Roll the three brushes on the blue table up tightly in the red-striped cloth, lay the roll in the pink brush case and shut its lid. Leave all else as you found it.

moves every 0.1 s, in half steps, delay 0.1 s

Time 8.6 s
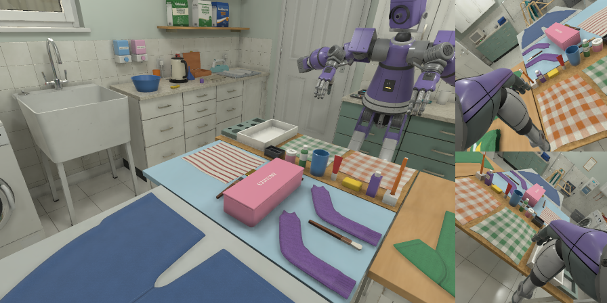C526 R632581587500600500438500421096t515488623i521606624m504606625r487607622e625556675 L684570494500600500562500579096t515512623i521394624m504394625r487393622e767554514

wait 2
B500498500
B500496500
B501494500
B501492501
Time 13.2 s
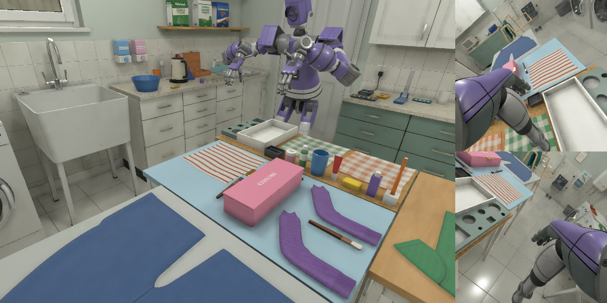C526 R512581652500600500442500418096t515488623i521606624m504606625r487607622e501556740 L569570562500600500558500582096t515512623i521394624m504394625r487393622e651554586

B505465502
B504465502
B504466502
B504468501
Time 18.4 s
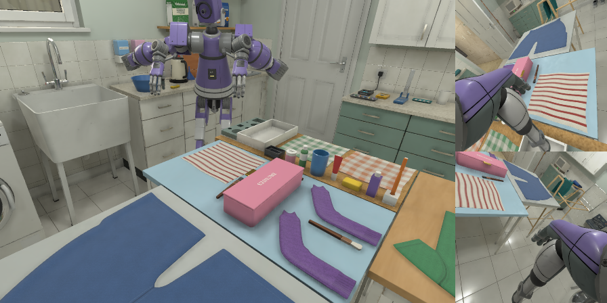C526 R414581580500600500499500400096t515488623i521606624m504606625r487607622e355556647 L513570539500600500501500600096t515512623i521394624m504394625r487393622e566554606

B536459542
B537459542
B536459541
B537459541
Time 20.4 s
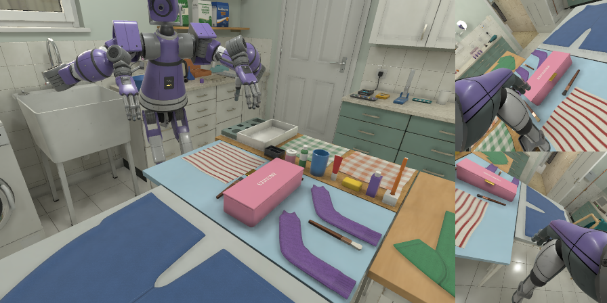C526 R413581489500600500547500412096t515488623i521606624m504606625r487607622e330556519 L519570499500600500453500588096t515512623i521394624m504394625r487393622e535554584

B515483517
B513484515
B511487513
B509489511
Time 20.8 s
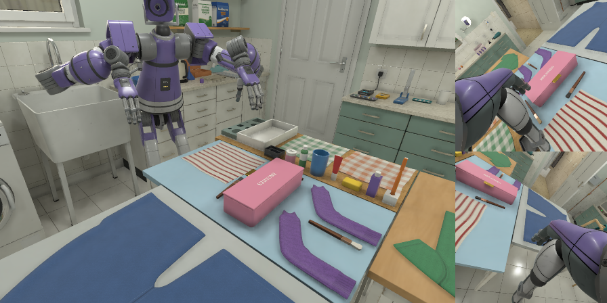C526 R415581481500600500551500414096t515488623i521606624m504606625r487607622e331556507 L521570496500600500449500586096t515512623i521394624m504394625r487393622e532554581

B508491508
B506494506
B504496504
hold
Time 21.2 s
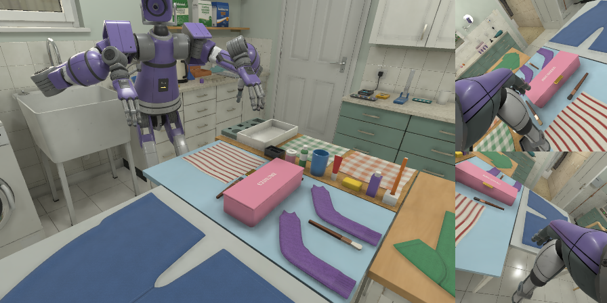C526 R416581477500600500553500415096t515488623i521606624m504606625r487607622e331556502 L522570494500600500448500585096t515512623i521394624m504394625r487393622e532554580

hold
hold
hold
hold
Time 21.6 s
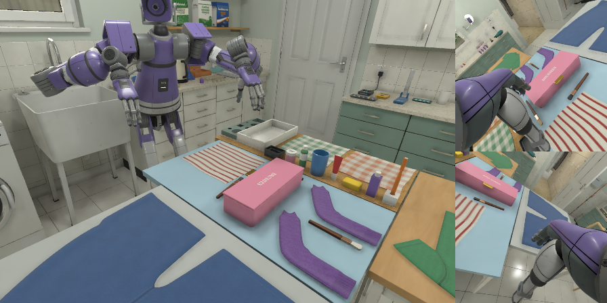C526 R416581477500600500553500415096t515488623i521606624m504606625r487607622e331556502 L522570494500600500448500585096t515512623i521394624m504394625r487393622e532554580

hold
R502500501501500498500
R509500504503500495500
R520502509509500490500
R534502514517498482500e508506496
R546502521523498477500e509504494
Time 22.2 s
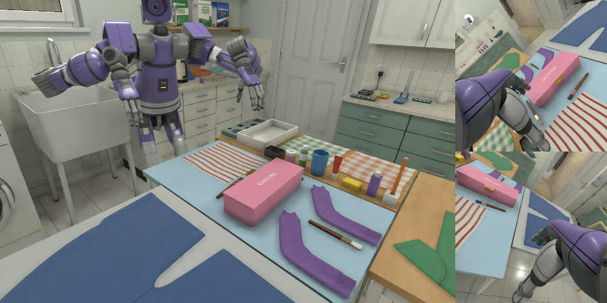C526 R420581479505600505553501415096t515488623i521606624m504606625r487607622e332557502 L522570494500600500448500585096t515512623i521394624m504394625r487393622e532554579

R559498528530498470500e512508493
R571490534538500461500e516512494
R581480538545502455500e519516493
R589464543554502449500e523518491
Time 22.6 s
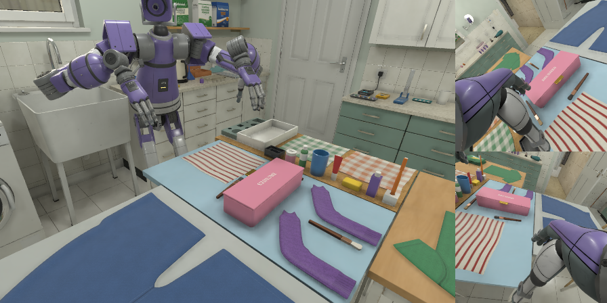C526 R433580486528592528554509417096t515488623i521606624m504606625r487607622e336560500 L522570494500600500448500585096t515512623i521394624m504394625r487393622e532554579

R593448541563504446500e527518489
R594430537574508441500e529518489
R591410525582512439500e532518488
R587390510591514436500e538520487
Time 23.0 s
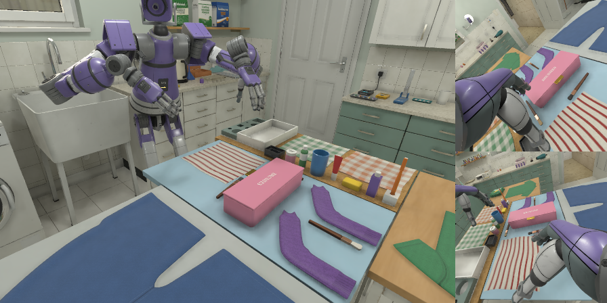C526 R453566495559554561558525422096t515488623i521606624m504606625r487607622e342563497 L522570494500600500448500585096t515512623i521394624m504394625r487393622e532554579

R578376488599516436500e542520487
R567368461609518436500e545520487
R554374430616520439500e548516486
R541386400621520442500e552514484
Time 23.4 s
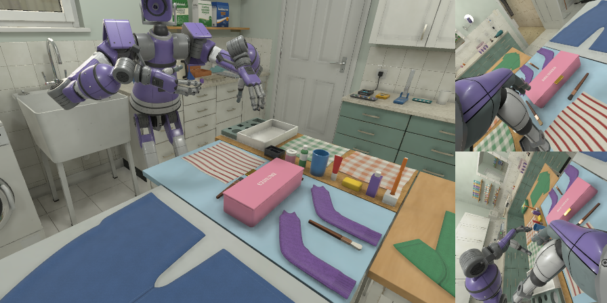C526 R470538491573474563567548443096t515488623i521606624m504606625r487607622e352567494 L522570494500600500448500585096t515512623i521394624m504394625r487393622e532554580

R531406369627522444500e554512484
R523438344633524445500e559510484
R515478334633524450500e558504486
R510502335635522451500e559496484
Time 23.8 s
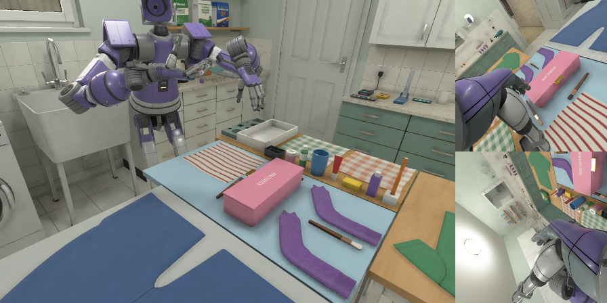C526 R475518461555416498582554481096t515488623i521606624m504606625r487607622e364569491 L522570494500600500448500585096t515512623i521394624m504394625r487393622e532554579

R506508359629514452500e555484479
R507512382626510450500e554474476
R514526408621506454500e552468477
R521542430618506457500e553466478
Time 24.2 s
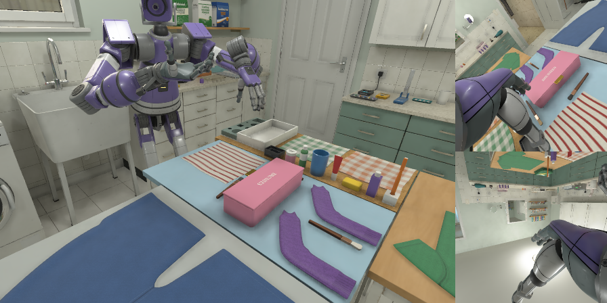C526 R476521430524440424596524511096t515488623i521606624m504606625r487607622e376565487 L522570494500600500448500585096t515512623i521394624m504394625r487393622e532554579

R529554454615506462500e551464481
R536550479611504464500e551460481
R543526505602500463500e548454482
R548508522599498461500e547448484
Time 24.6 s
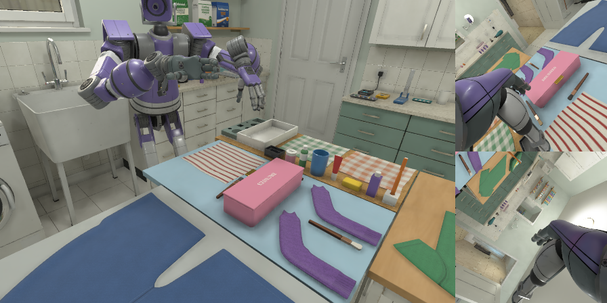C526 R482534421514510401598485513096t515488623i521606624m504606625r487607622e387557483 L522570494500600500448500585096t515512623i521394624m504394625r487393622e532554579

R549500535591500465500e542448487
R549532538594508474500e549452492
R545572537595516487500e552464499
R538582537592522497500e554466503
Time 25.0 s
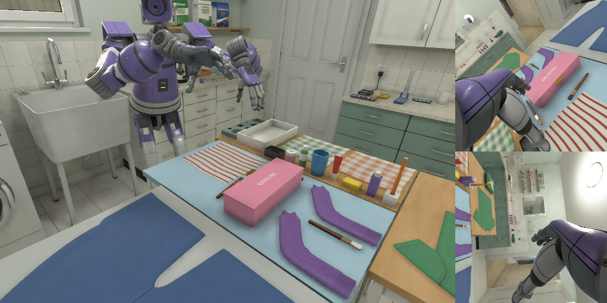C526 R492541429519567428592463489096t515488623i521606624m504606625r487607622e397548482 L522570494500600500448500585096t515512623i521394624m504394625r487393622e532554580

R530572542581524502500e550468505
R520556545570526504500e544472506
R514542543559524506500e536474507
R510530538547522505500e530478506
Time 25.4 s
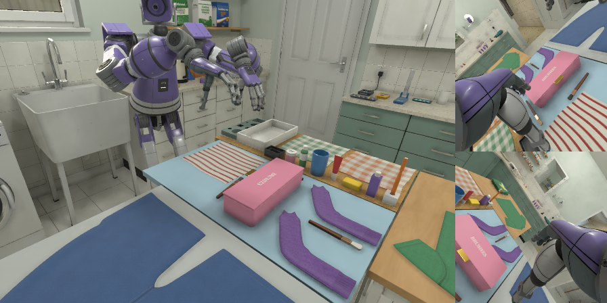C526 R497556440509596473587480456096t515488623i521606624m504606625r487607622e406542483 L522570494500600500448500585096t515512623i521394624m504394625r487393622e532554579

R508520532535518505500e523482506
R505516525525512505500e517488504
R503506514515508503500e511490502
R502506508509504501500
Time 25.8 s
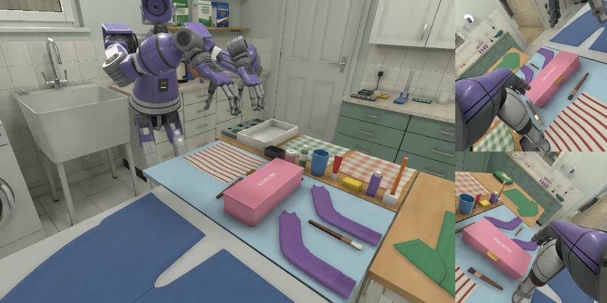C526 R498561447503600496582495443096t515488623i521606624m504606625r487607622e410539484 L522570494500600500448500585096t515512623i521394624m504394625r487393622e532554579

hold
hold
hold
Le505488503
Le515468510
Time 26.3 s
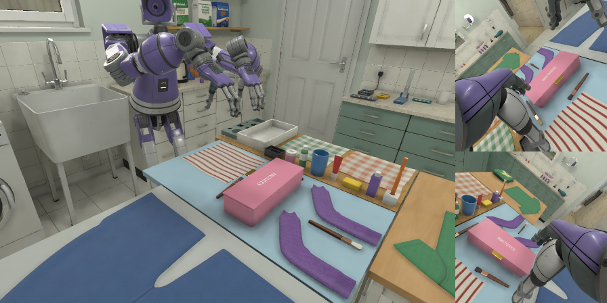C526 R498561447503600498581496442096t515488623i521606624m504606625r487607622e410539484 L522570494500600500448500585096t515512623i521394624m504394625r487393622e532554580

Le520452516
Le520448516
Le517448514
Le515448513
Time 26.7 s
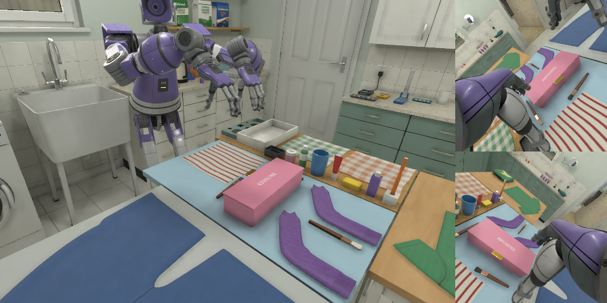C526 R498561447503600498581496442096t515488623i521606624m504606625r487607622e410539484 L522570494500600500448500585096t515512623i521394624m504394625r487393622e536544583

Le510452509
hold
hold
hold
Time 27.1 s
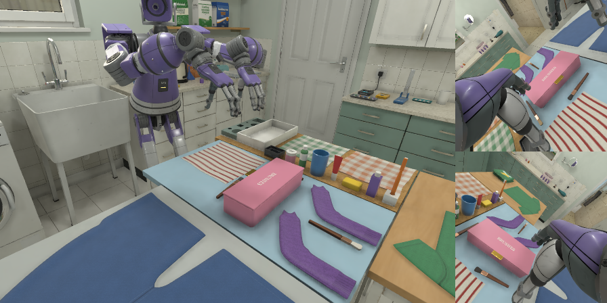C526 R498561447503600498581496442096t515488623i521606624m504606625r487607622e410539484 L522570494500600500448500585096t515512623i521394624m504394625r487393622e537537584

hold
hold
R500506500 L500506500
R500518500502500501500e507528500 L500518500e501532496
R501534498e511550498 L500532500502500501500e500558490
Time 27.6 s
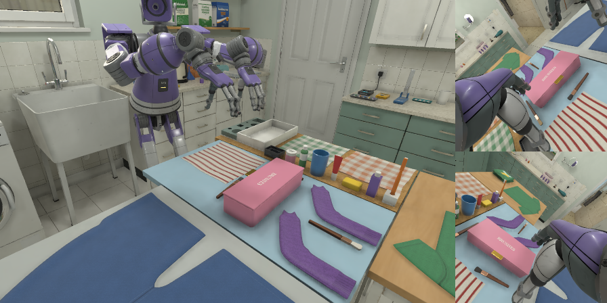C526 R498562447503600498581496442096t515488623i521606624m504606625r487607622e410541484 L522571494500600500448500585096t515512623i521394624m504394625r487393622e537540584

R500548500e511566495 L500546500e502576487
R501544498e507564493 L501544498e501574488
R500554500e506570494 L497554501e500580490
R500548500500500500500e508564496 L500548500500500500500e500572490
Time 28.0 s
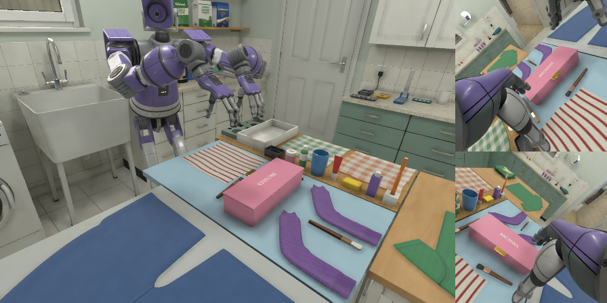C526 R498572447502600499581497442096t515488623i521606624m504606625r487607622e412555483 L522580494499600501447499585096t515512623i521394624m504394625r487393622e537556582

R499540502e508556496 L500542500e501562491
R500536500e506552494 L500538500e501558491
R500540500e506554494 L500542500e500560493
R500542500e505554496 L500542500e500560493
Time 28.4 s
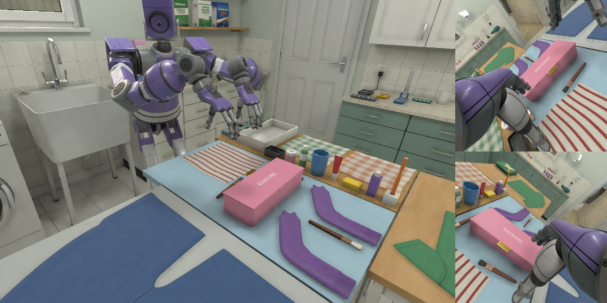C526 R498581447502600499581497442096t515488623i521606624m504606625r487607622e413567482 L522590494499600501447499585096t515512623i521394624m504394625r487393622e537569580

R500542500e504552498 L500540500e499558494
R500542500e504552498 L500540500e499556494
R500540500e506550499 L500542500e499554494
R500536500e506548499 L500538500e499552494
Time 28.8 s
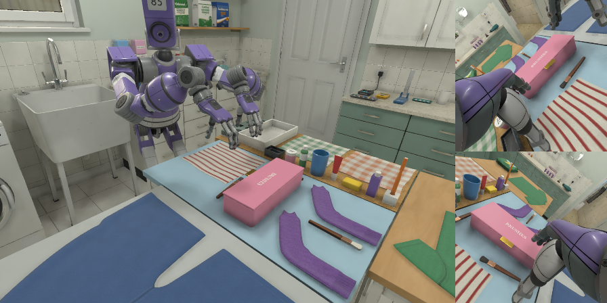C526 R498590447502600499581497442096t515488623i521606624m504606625r487607622e414578482 L522598494499600501448499585096t515512623i521394624m504394625r487393622e537581579

R500538500e504546498 L500538500e497552493
R500540500e504548498 L500540500e497552493
R500538500e504548498 L500540500e499554494
R502540501e506550499 L500540500498500499500e497554493
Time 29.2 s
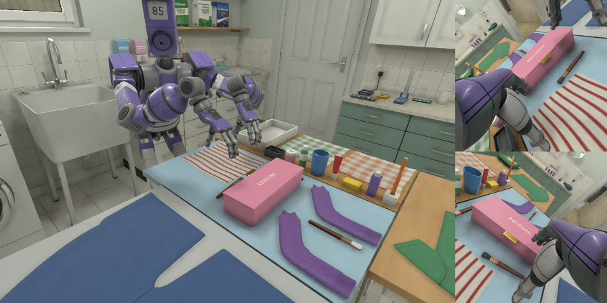C526 R498598447502600499581497442096t515488623i521606624m504606625r487607622e415588481 L522607494499600501447499585096t515512623i521394624m504394625r487393622e537591578

R502542501e506552499 L498542499e497558493
R500544500498500499500e506556499 L500544500e496560492
R498536499e508552498 L500538500e495558489
R500526500e511542498 L500526500e496552485
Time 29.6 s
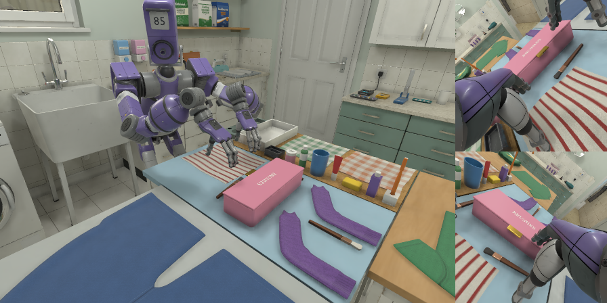C526 R498606447503600498581497442096t515488623i521606624m504606625r487607622e416599481 L522615494500600500447499585096t515512623i521394624m504394625r487393622e536604576

R500514500e510528500 L500514500e495538487
Re506512502 Le494520491
hold
R501504498
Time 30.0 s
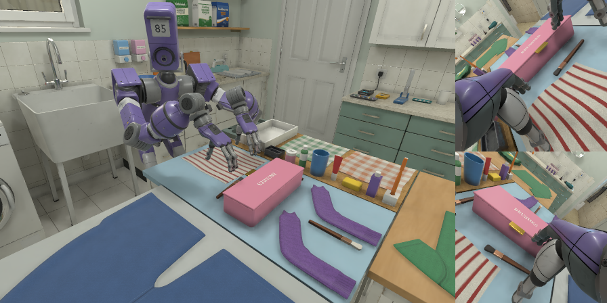C526 R498608448503600498581496442096t515488623i521606624m504606625r487607622e418602481 L522616495500600499447501585096t515512623i521394624m504394625r487393622e535608574

hold
hold
R501502498
L501502498500500500500i499500500m500513500r500505501
Li496500500m500539491r500528499
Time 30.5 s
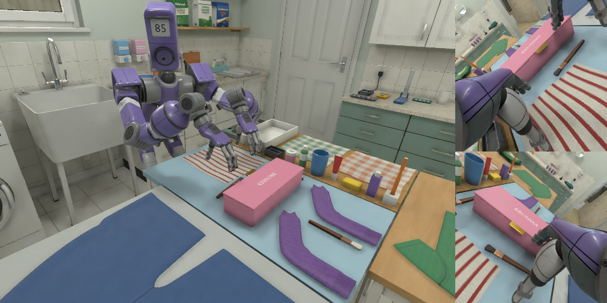C526 R498609448503600498581496442096t515488623i521606624m504606625r487607622e418602481 L523617495501600500447501585096t515512623i521394624m504397625r487394622e535608574

Li495500500m501556468r501560478
Li495500500m502546454r502559452
Lm502523460r504534447
L501502498500500500500m501506479r502508470
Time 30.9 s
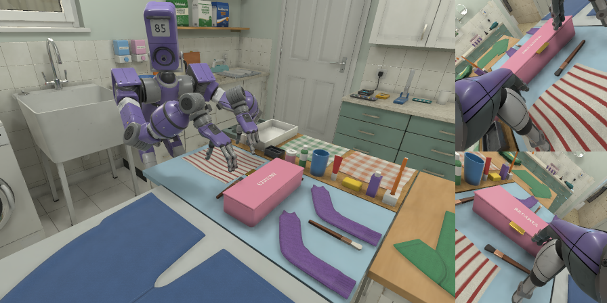C526 R498609448503600498581496442096t515488623i521606624m504606625r487607622e418602481 L523617495501600499447501585072t515512623i515395624m506455582r490460579e535608575

Li500499500r500501491e505494503
L501502498r500500496
Lm500500499e510482507
hold
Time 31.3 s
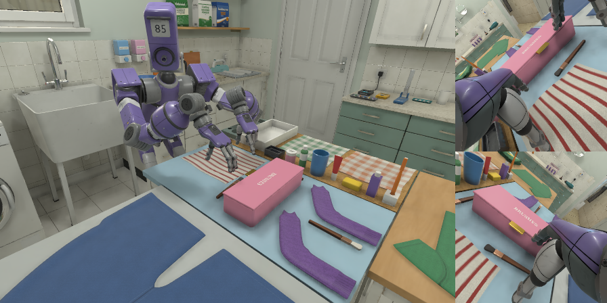C526 R498609447503600498581497442096t515488623i521606624m504606625r487607622e418602481 L523617494501600499447501585072t515512623i515395624m506456575r490460567e536606575

hold
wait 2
L500500500
Rm500498500
Ri498500500m500481499r500489501
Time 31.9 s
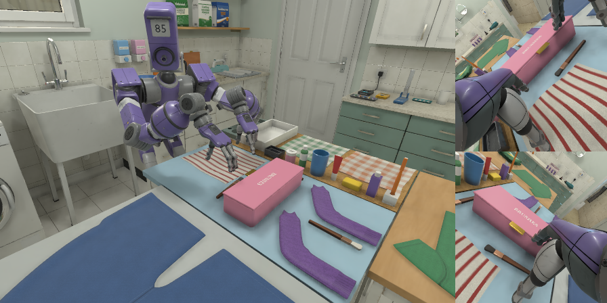C526 R498609447503600498581496442096t515488623i521606624m504606625r487607622e418602481 L523617495501600499447501585071t515512623i515395624m506456574r490460566e537606576

Ri496500500m500456485r500458494
Ri495500500m502445462r502437467
Rm502458456r503449447
Ri498500500m502482469r502477457
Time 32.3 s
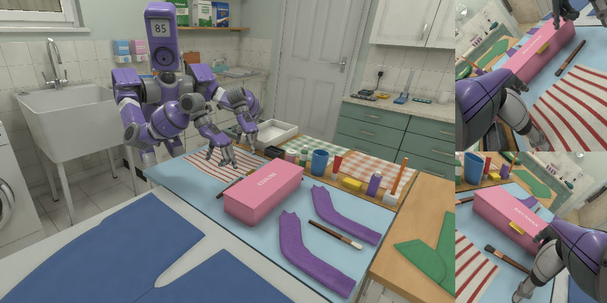C526 R498609447503600498581496442073t515488623i516605624m505548591r489543591e418602481 L523617495501600499447501585071t515512623i515395624m506456574r490460566e537606576

Rr501496479
Rm500499494r500499493
Rm500500495r500500495
Le507486504
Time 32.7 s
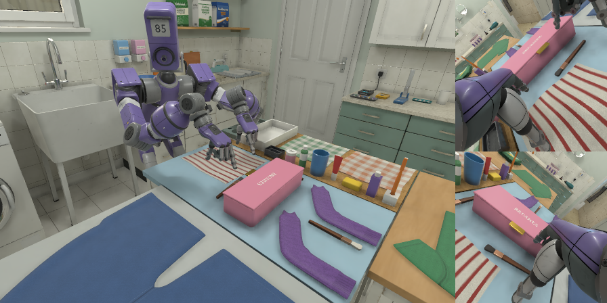C526 R498609447503600498581496442072t515488623i515605624m506543576r490539568e418602481 L523617495501600499447501585071t515512623i515395624m506456574r490460566e537606576

Le517466511
Le524450518
Le522446517
Le519444518
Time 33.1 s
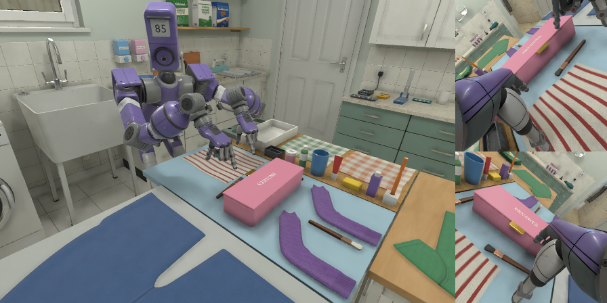C526 R498609447503600498581496442072t515488623i515606624m506544574r490540566e418602481 L523617495501600500447501585071t515512623i515395624m506456574r490460566e541597578

Le516444516
Le513454513
hold
hold
